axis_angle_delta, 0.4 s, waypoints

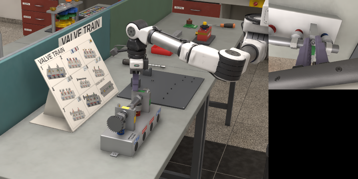R 652 271 1015, 0 0 -100, 36 -93 0, 10. Base. Camera 146 1753 1671, 30 -87 -39, -94 -34 3

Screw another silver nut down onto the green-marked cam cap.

position: 0.0 0.0 0.0; rotation: 0.01 -0.01 1.00 2.0; gripper: 2.4
base: 0.0 0.0 0.0
